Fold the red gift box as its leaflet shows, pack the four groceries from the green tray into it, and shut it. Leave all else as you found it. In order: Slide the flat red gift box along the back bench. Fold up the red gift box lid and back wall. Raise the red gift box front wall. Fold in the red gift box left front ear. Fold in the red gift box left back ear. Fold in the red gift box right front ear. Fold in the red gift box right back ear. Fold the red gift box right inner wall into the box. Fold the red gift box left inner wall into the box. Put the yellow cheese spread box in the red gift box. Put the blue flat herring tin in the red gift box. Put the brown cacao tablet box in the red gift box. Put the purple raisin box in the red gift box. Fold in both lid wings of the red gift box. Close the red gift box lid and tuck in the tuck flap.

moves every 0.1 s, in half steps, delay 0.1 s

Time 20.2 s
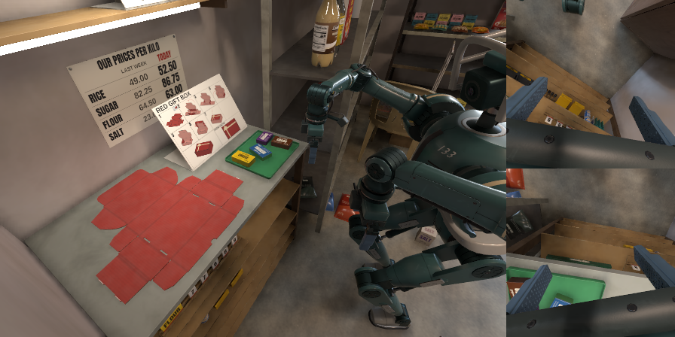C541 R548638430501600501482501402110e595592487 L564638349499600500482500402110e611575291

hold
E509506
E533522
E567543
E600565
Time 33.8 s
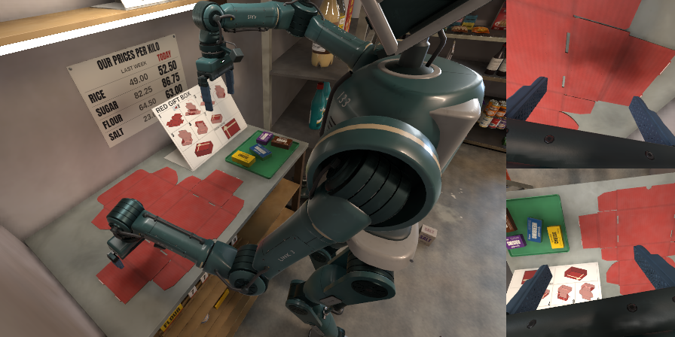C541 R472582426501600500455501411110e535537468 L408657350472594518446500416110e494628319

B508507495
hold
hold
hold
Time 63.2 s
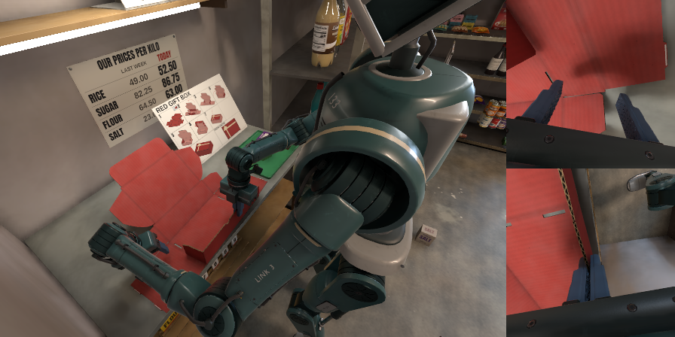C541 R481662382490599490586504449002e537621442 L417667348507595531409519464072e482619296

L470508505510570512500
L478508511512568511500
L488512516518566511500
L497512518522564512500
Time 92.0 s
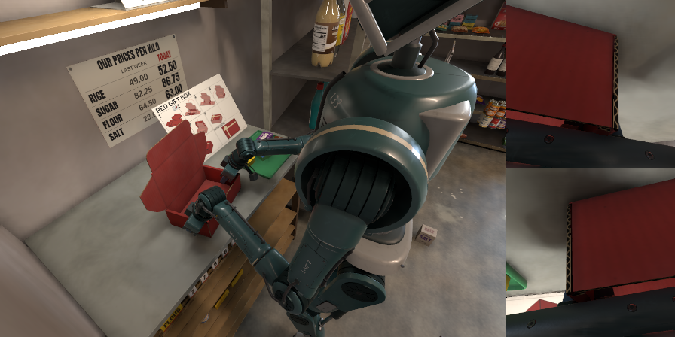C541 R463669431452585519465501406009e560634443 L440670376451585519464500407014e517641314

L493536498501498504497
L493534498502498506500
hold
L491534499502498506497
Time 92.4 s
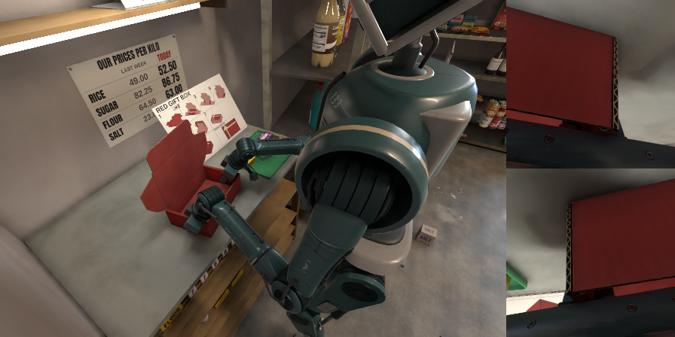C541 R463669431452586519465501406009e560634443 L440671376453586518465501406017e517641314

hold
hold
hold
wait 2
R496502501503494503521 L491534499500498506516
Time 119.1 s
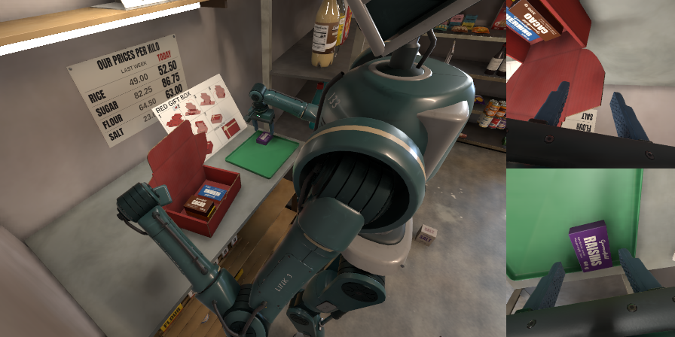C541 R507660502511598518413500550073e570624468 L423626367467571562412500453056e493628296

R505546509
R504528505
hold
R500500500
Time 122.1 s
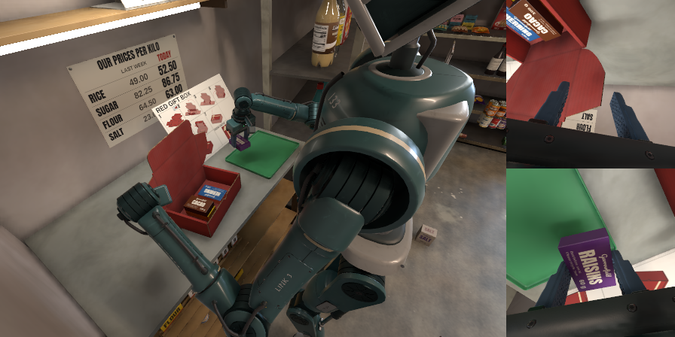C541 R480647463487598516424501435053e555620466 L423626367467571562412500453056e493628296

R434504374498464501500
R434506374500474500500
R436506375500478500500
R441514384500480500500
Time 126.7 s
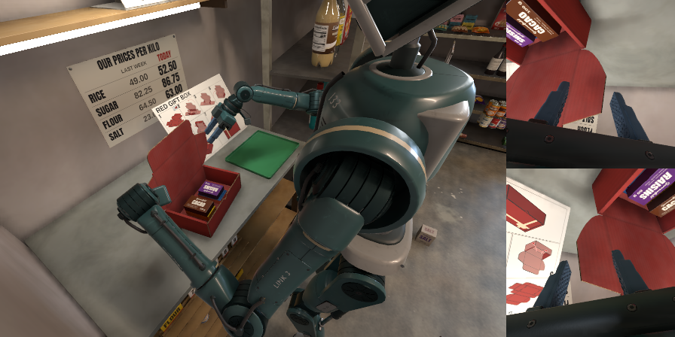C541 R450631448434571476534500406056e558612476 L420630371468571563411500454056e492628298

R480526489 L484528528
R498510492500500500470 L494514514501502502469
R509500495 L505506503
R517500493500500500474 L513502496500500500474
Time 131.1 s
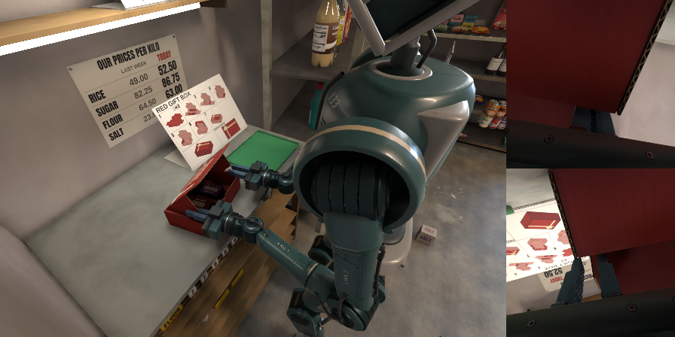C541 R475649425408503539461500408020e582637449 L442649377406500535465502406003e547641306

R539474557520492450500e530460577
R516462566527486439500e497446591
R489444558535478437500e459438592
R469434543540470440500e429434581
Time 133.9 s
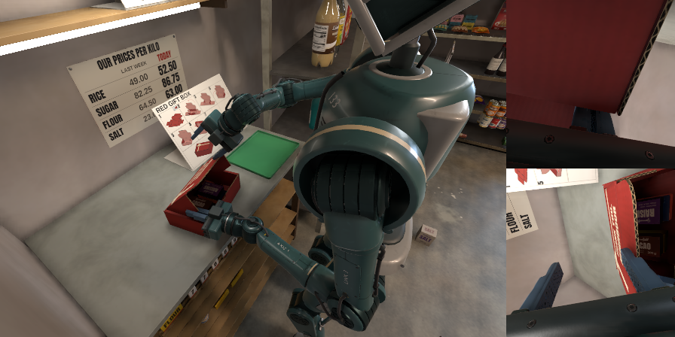C541 R459612407435571527566570474078e525592458 L442649377406500535465502406003e547641305

R517572495496500489494
R500576500496500487500
R487572506495500485480
R482564510496500487500
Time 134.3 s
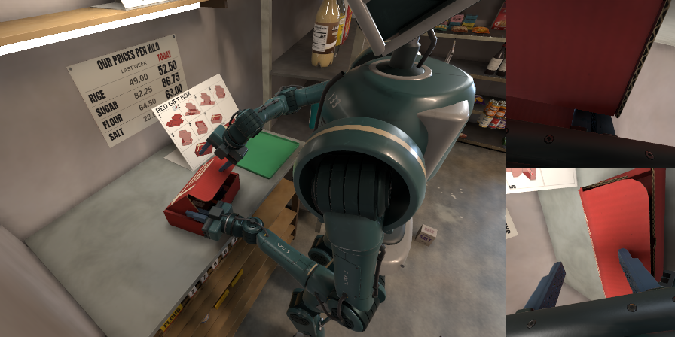C541 R462625405441577524571564472067e528599458 L442649377406500535465502406003e547641305

R482552510498502492479
R486540509500502500500
R488532508502500506480
R486522509505500509500
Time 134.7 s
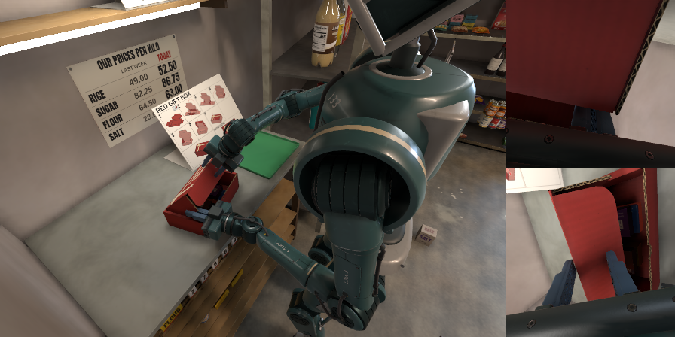C541 R459634407443579523573561470038e529602457 L442649377406500535465502406003e547641306

R490524507504500505500
R490524507
R488522510
R486522510
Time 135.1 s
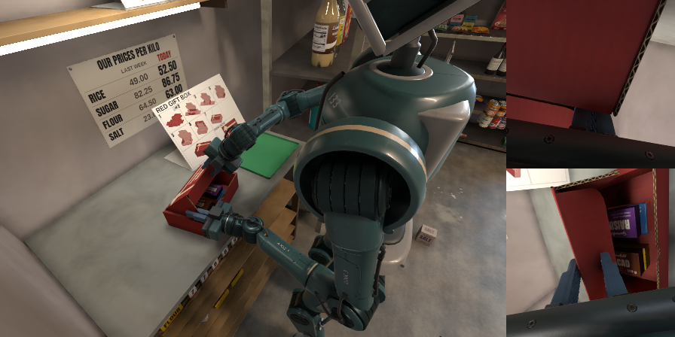C541 R457635407439576524570565472028e530603457 L442649377406500535465502406003e547641306

R488520510
R492516507
hold
hold
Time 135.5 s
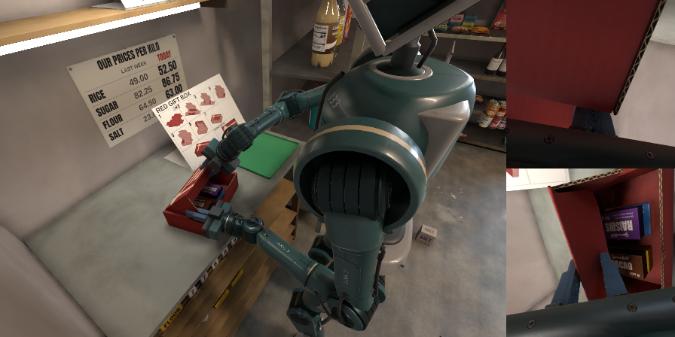C541 R455637408440576524571565472027e530603457 L442649377406500535465502406003e547641306

hold
R501510502499500498508 L500500500502502499513
L508500498
R501504502499498498500 L540502486
R501502502 L571502472499500498514
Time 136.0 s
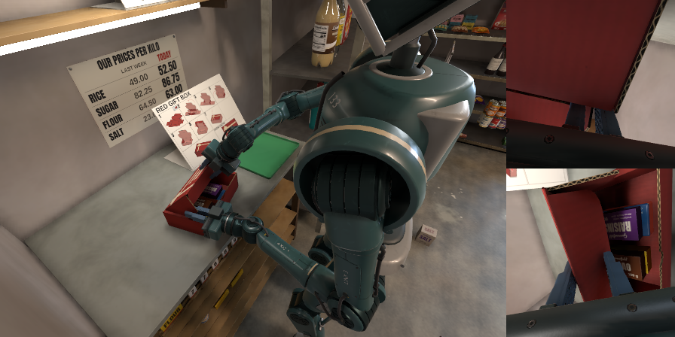C541 R455637408440576524571565472035e530603457 L442649377406500535465503406016e547641305

R502502501500498500500 L559496461495498489500e560478463
R504502501500498500500 L527488458492498480500e554482484
L495484462490500476500e515490481
L480484469490500476500e462498457
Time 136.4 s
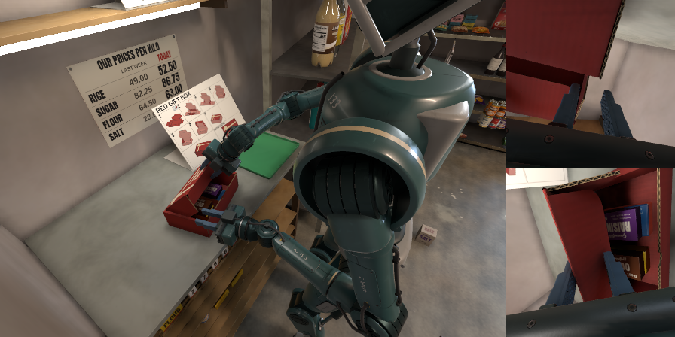C541 R456638408440576523572565473036e530603458 L453648370406508534466503406030e558637299

R502500499 L471486473490500476500e425500441
R502500499500498500500 L472488477490502474500e415496442
R506502498 L465484469486502469500e398490441
R510510497 L454478458483500459500e374480443
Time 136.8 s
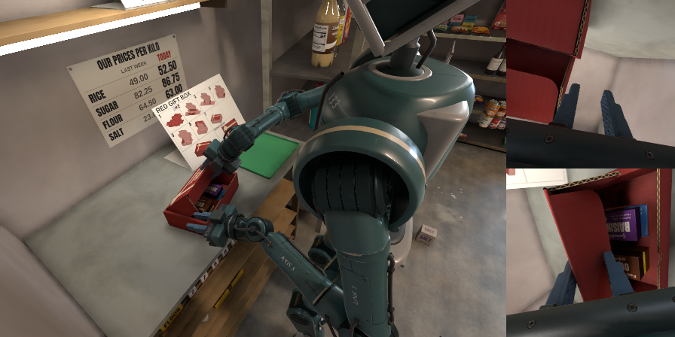C541 R456638408440576522572564474036e531603458 L448644364410527533466502406030e546636288

R513516494 L444472448481500451500e355470450
R513518494 L443470444480500448500
R513522494 L456474453482502455500
R511524495 L478484475490502474500
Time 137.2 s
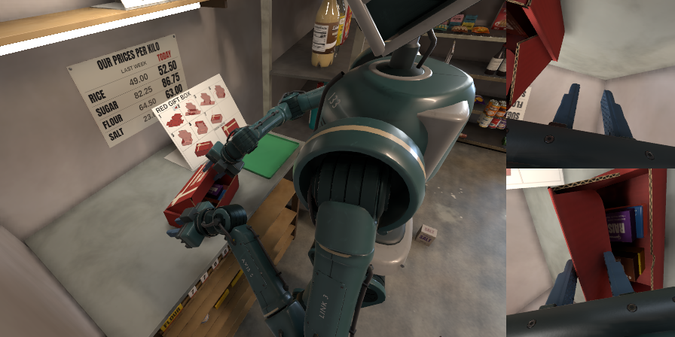C541 R458640407439576522572565474036e532605459 L437639353423557528466500406030e519630278

R511528496499500498500 L496498493497500490500
R510530497499500496500
R508530498
R508528498498500494500
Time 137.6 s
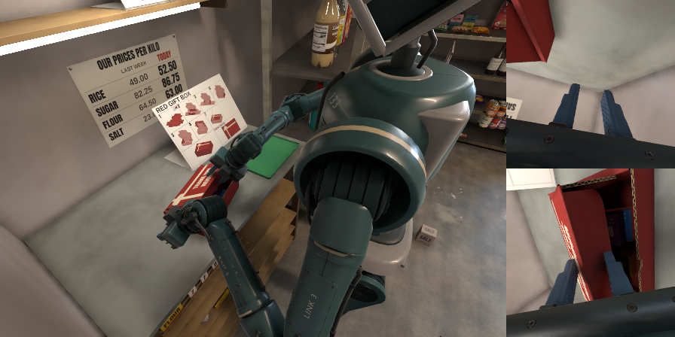C541 R461644406440577522572564474036e534607458 L434637350430567525466500406030e511628278

R506522498498500492500
R502514499
hold
hold
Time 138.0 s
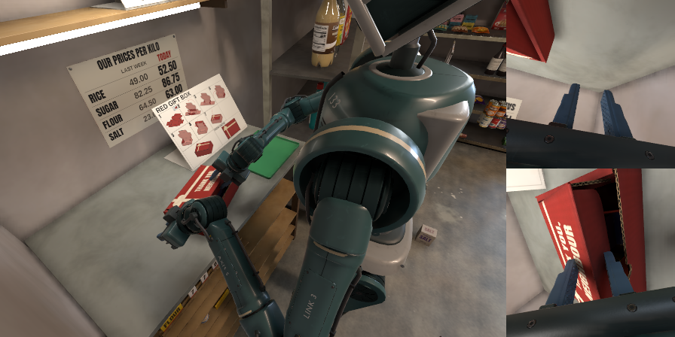C541 R463648406442579521574562473036e534609458 L434637350430567525466500406030e511628278

hold
R507506496496500487540
R518510490490500474540
R524508489488500468540e490492495
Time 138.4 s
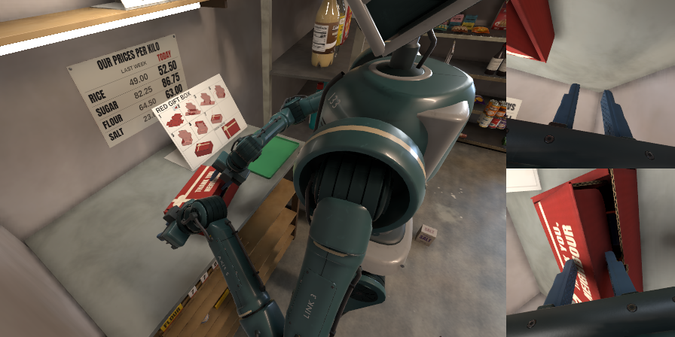C541 R463649405445581521576559473039e534609458 L434637350430567525466500406030e511628278

R525510486488500468540e489492493
R526514488490502474531
R524522489492500481500
R519532492498500492500
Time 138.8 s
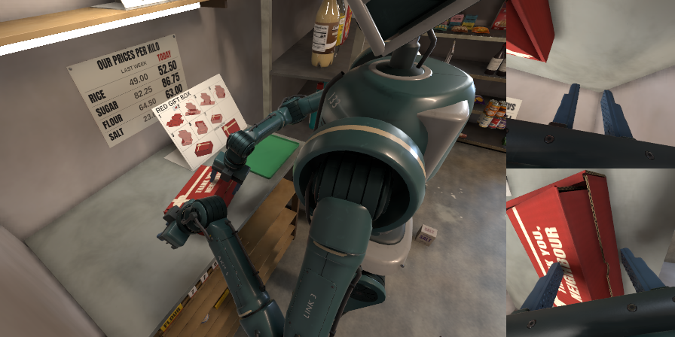C541 R469651403464592514586538468082e533608456 L434637350430567525466500406030e511628278

R513542494501500502500
R510546497502500506500
R510544497502500506500
R506528498503500503500
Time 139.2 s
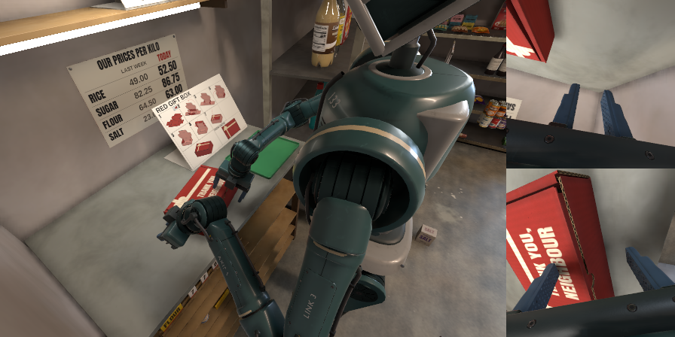C541 R471659402463592514586539468090e535611456 L434637350430567525466500406030e511628278

hold
hold
hold
R504466507
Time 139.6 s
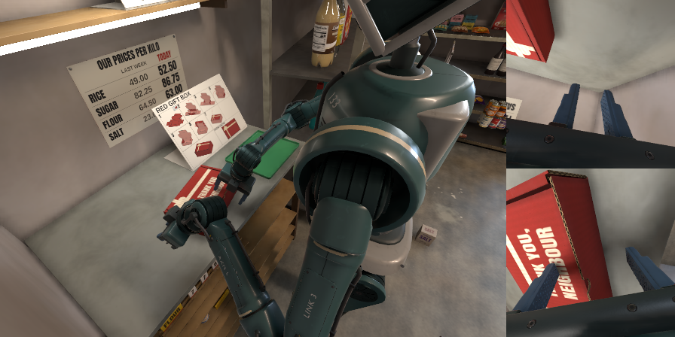C541 R472660402461591515585542468090e536612455 L434637350430567525466500406030e511628278

R506424513
R501394518
R503398516
R501436510500500500500
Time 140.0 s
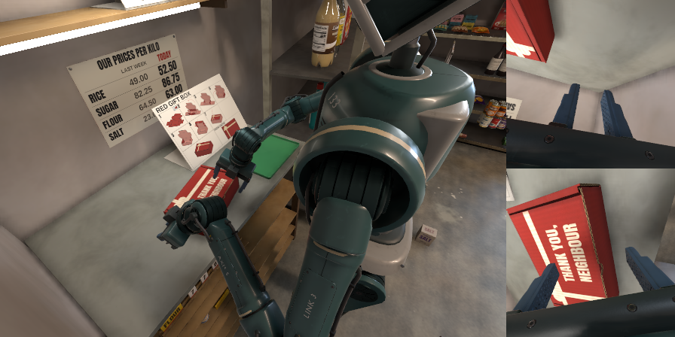C541 R473648404462591515586541468090e534608458 L434637350430567525466500406030e511628278

hold
hold
hold
R500500500
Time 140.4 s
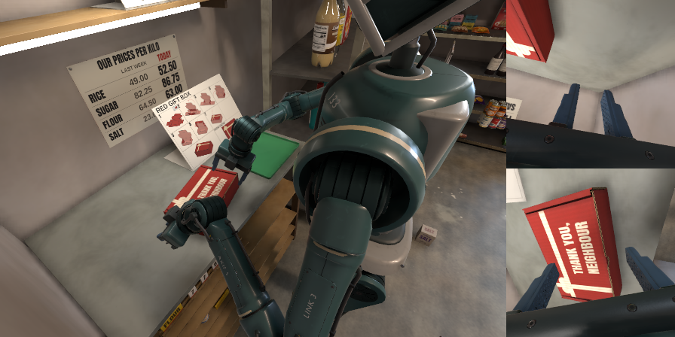C541 R473640405462591515586541468090e533605460 L434637350430567525466500406030e511628278

hold
hold
hold
hold
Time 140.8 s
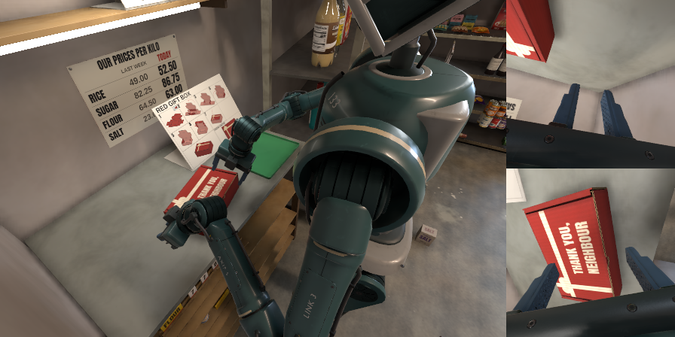C541 R473640405462591515586541468090e533605460 L434637350430567525466500406030e511628278

hold
hold
hold
hold
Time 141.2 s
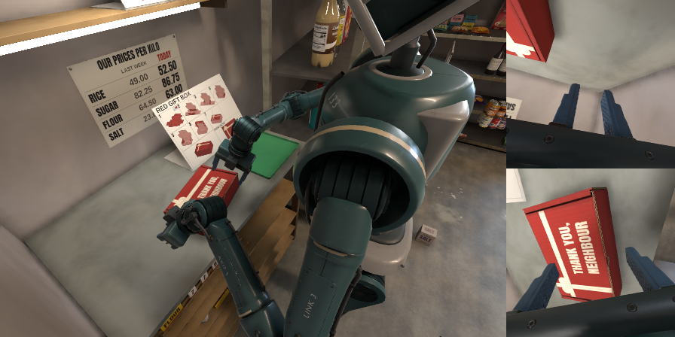C541 R473640405462591515586541468090e533605460 L434637350430567525466500406030e511628278

done
